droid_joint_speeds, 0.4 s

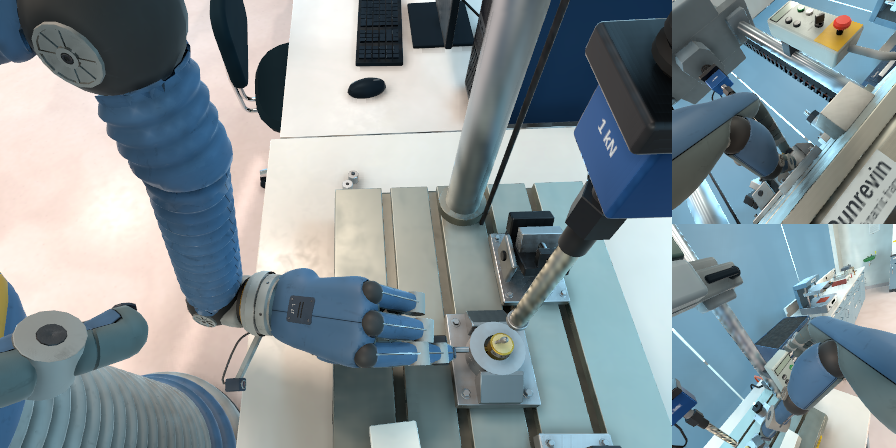R joints 148 8 56 144 74 88 34, 543 -113 555, 77 26 -58, 35 -93 5, 154, tips 26 -17 196, 37 167 199, 7 168 200, -22 168 194. L joints 88 -11 5 96 -2 106 -25, 735 90 155, 89 0 -46, -43 36 -83, 2, tips 32 -54 199, 30 -90 199, 11 -72 101, -19 -69 90. Torso joints 469. Camera 643 -105 768, -5 54 -84, 100 1 -6

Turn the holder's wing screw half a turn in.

[0.00, 0.00, 0.00, 0.00, 0.00, 0.00, 0.00, 0.00, 0.000, 0.000, 0.000, 0.000, 0.000, 0.000, 0.000, 0.000, 0.000, 0.000, 0.000, 0.000, 0.00, 0.00, 0.00, 0.01, 0.00, 0.01, 0.00, 0.96, -0.004, 0.013, -0.001, -0.002, -0.014, -0.003, 0.000, 0.000, 0.000, 0.000, 0.003, 0.005, 0.000]
